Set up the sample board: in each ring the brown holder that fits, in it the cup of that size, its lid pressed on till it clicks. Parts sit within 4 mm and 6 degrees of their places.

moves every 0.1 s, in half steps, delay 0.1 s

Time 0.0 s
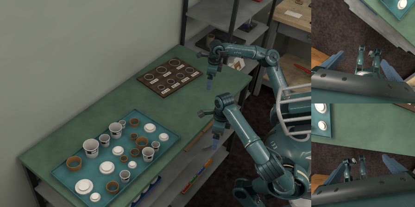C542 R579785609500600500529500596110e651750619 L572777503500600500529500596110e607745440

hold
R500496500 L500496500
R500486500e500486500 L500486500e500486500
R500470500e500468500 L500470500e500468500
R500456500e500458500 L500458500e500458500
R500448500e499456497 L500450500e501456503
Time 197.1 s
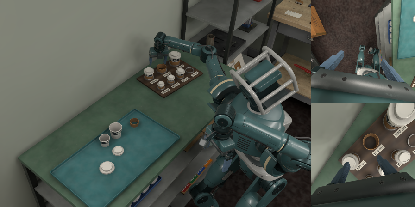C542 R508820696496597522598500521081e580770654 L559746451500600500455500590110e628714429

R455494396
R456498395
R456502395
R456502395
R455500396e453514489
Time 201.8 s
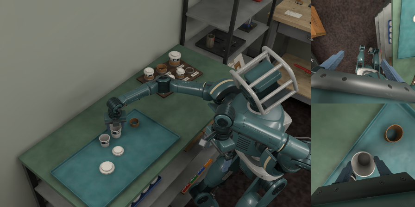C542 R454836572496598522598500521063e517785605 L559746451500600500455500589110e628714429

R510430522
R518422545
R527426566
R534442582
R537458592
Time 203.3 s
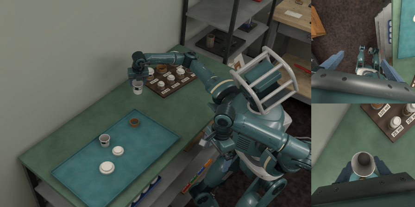C542 R483811637495597522598500521063e553774646 L559746451500600500455500589110e628714429

R541500602
R541500602e557498521
R544500601
R542500600
R542500600
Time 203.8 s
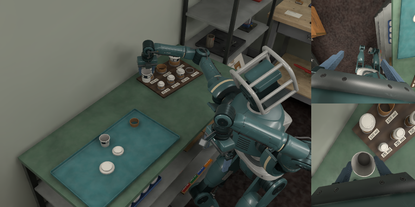C542 R496811667496597522598500521063e572772653 L559746451500600500455500589110e628714429

R541500602
R543500603e529500505
R544502601e516502504
R542504600e512502502
R542508600
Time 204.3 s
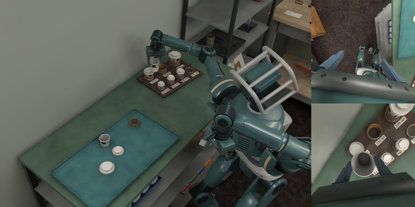C542 R508811694496597522598499521063e578772654 L559746451500600500455500589110e628714429

R540518599
R539528593
R531540575
R522548554
R511542529
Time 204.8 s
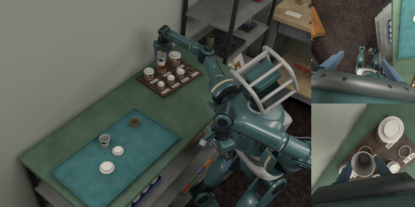C542 R517819715496597522598499521063e576772654 L559746451500600500455500589110e628714429

R503530511
R499514502
hold
hold
R498508499
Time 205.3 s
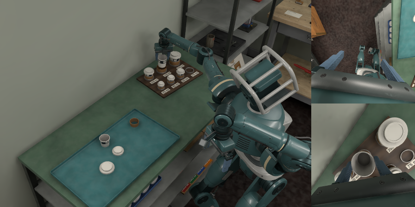C542 R518824718496597522598499521063e575774654 L559746451500600500455500589110e628714429

R497516498
R497526498e500512500
R498532499e501516503
R500538500
R500538500
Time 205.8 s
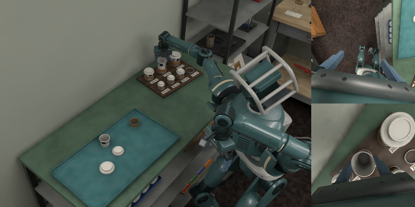C542 R518830717496597523598499521063e575776654 L559746451500600500455500589110e628714429

R498526499
R498512499
R501504498
hold
hold
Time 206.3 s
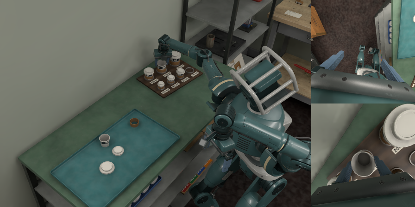C542 R518835717496597523598499521063e575777654 L559746451500600500455500589110e628714429

hold
R500502500500500500520
hold
hold
hold
hold
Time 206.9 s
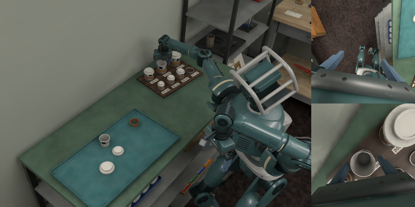C542 R518835717496597523598499521083e575777654 L559746451500600500455500589110e628714429

hold
R500486500
R500464500
R495448485
R486440460
R477448432500498500479e527490506
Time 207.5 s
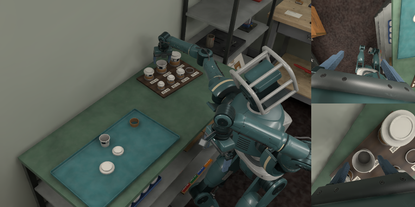C542 R517827715496597522598500521083e577774654 L559746451500600500455500589110e628714429

R471466410500496500500e533498503
R466486398500494500500e524498502
R464496392500492500500e515500502
R463500394498488499500e500498500
R463502394498486499500e491500500
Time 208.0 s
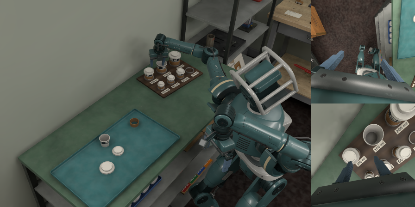C542 R508820690494597523597500526062e582773655 L559746451500600500455500590110e628714429

R463502394498484499500e485504498
R464502392497482501500
R465502395498482499500
R463500394500480500500
R463500394500478500500
